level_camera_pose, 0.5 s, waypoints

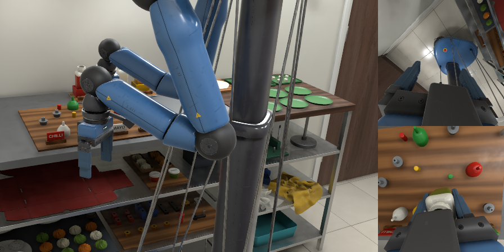R -287 580 1614, -19 94 28, 82 0 57, 52. L -201 559 1072, 0 100 0, 34 0 94, 94. Base. Camera 673, 3 38 93, 100 -7 0
R428645654481594528582500557052 L450640518500600500534500594094 B500500500

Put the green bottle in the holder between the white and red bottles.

R425627686482594529585500553048
